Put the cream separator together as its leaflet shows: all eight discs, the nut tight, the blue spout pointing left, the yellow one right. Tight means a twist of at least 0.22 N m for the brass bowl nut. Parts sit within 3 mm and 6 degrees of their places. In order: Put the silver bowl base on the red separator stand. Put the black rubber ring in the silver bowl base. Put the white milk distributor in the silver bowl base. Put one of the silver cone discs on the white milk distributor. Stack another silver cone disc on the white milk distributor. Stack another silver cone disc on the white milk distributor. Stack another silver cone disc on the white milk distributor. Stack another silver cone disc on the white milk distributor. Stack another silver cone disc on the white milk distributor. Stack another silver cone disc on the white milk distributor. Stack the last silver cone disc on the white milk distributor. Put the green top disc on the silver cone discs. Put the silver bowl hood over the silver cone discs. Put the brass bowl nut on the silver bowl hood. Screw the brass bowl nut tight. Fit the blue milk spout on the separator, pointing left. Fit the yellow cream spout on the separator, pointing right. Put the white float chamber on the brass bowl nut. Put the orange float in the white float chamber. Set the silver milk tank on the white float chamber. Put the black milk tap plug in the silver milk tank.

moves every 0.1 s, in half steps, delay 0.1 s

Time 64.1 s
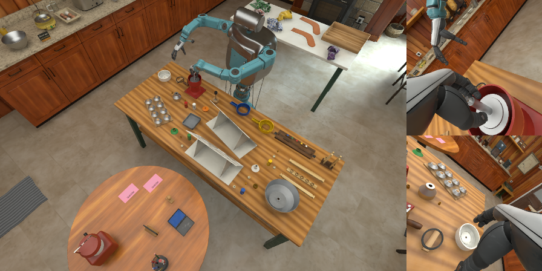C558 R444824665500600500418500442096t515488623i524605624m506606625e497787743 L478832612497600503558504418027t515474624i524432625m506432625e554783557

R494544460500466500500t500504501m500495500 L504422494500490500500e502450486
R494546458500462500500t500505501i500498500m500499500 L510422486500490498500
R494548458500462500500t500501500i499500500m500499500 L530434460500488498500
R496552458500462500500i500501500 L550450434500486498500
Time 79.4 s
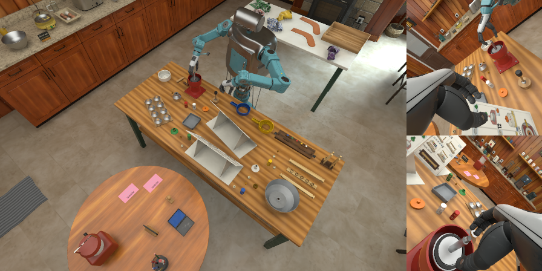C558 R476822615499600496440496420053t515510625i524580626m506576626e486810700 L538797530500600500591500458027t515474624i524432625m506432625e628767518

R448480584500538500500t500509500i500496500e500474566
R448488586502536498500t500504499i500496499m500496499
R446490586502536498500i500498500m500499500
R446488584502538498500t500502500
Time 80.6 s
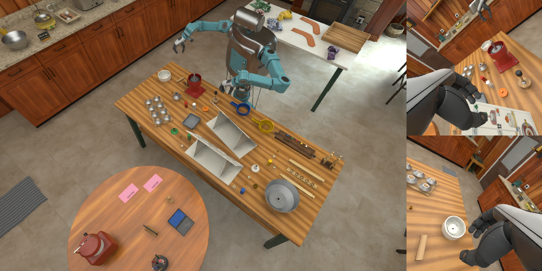C558 R444812668500600498400499490036t515521624i524572625m506572625e492794735 L538797530500600500591500458027t515474624i524432625m506432625e628767518

R446490586502538500500
R446490584502538500500
R448490584502538500500
R448488584502538500500
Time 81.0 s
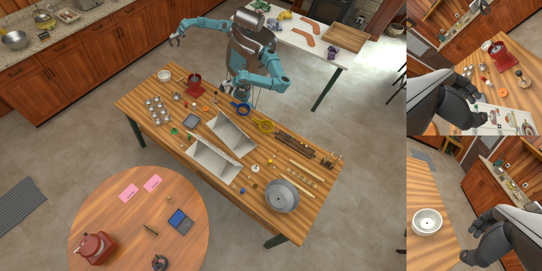C558 R433810687500600498402500518036t515521624i524572625m506572625e494789740 L538797530500600500591500458027t515474624i524432625m506432625e628767518

R446488586500538500500
R446488586500538500500
R446488586502538500500
R448490584504536500500
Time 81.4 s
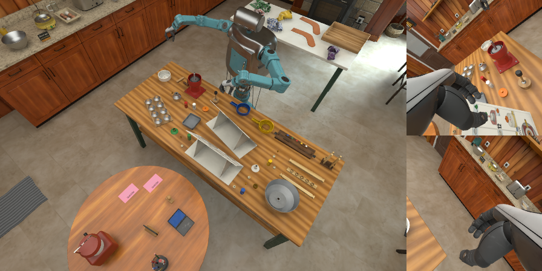C558 R421807705500600498411501545036t515521624i524572625m506572625e494787740 L538797530500600500591500458027t515474624i524432625m506432625e628767518

R446490582504536502500
R450490576502534502500
R458492564502530500500
R472494544502520500500
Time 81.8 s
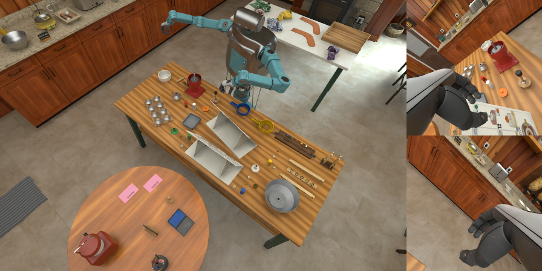C558 R411805723500600499425501566036t515521624i524572625m506572625e490786735 L538797530500600500591500458027t515474624i524432625m506432625e628767518

R486496520502510502500
hold
hold
hold
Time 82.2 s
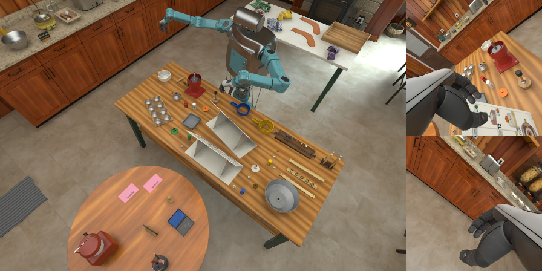C558 R407804729500600499432501574036t515521624i524572625m506572625e488785732 L538797530500600500591500458027t515474624i524432625m506432625e628767518

hold
B501503504
B502509511
B503515519
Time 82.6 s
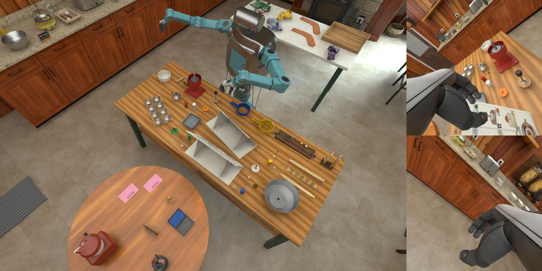C558 R407805728500600500432500573036t515521624i524572625m506572625e487785731 L539797530500600500591500458027t515474624i524432625m506432625e628767518

B505521527
B506527535
B507533542
B508538548
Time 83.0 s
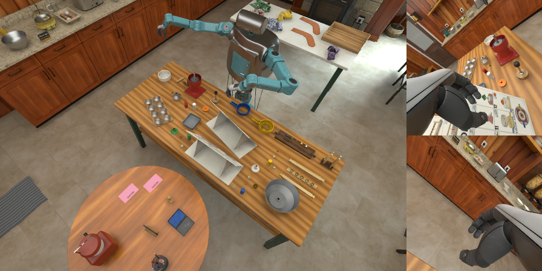C558 R405805704500600500426500568036t515521624i524572625m506572625e485785714 L552797517500600500594500466027t515474624i524432625m506432625e642767513

B508543554
B509548560
B510552566
B510555570
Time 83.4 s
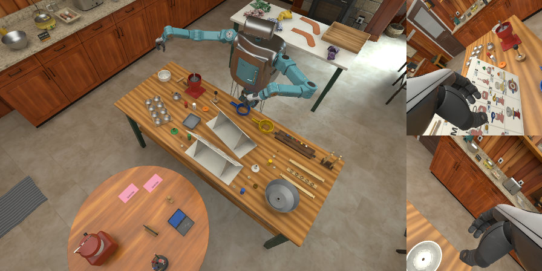C558 R407805655500600500416500555036t515521624i524572625m506572625e485785678 L583797494500600500598500481027t515474624i524432625m506432625e673767505

B510559574
B510561577
B511563579
B511564581
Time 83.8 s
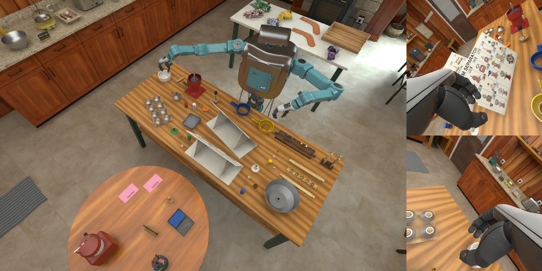C558 R423805589500600500406500535036t515521624i524572625m506572625e494785629 L630797472500600500600500504027t515474624i524432625m506432625e715767502

B511565582
B511565583
B511565582
B511564581
